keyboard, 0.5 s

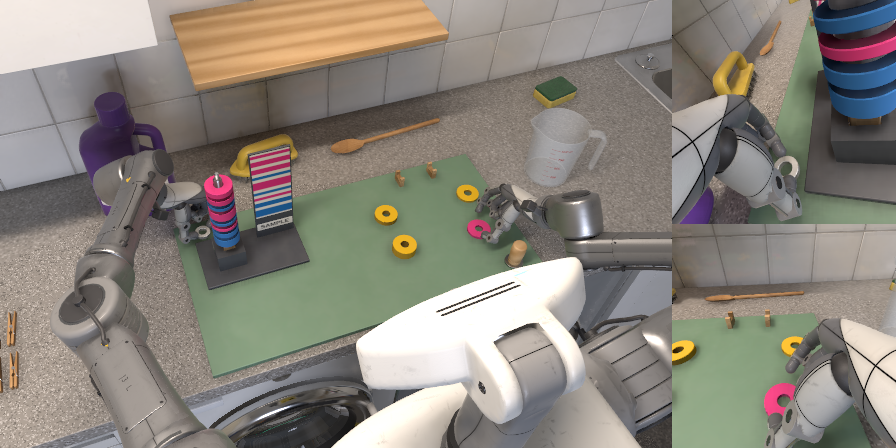R 332 1015 849, -57 82 0, -1 0 100, 34, tips 14 16 125, 16 85 126, 7 47 80, -11 44 71. L -251 1033 828, 16 98 -13, -63 0 -78, 13, tips 16 -29 122, 18 -70 124, 7 -47 80, -10 -43 71. Camera 1054, 2 77 64, 100 -3 0

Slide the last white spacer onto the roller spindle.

R> x1 L> r10 x13 thumb 0 -4 -1 index 1 3 -1 middle 0 0 -6 ring 0 0 -5
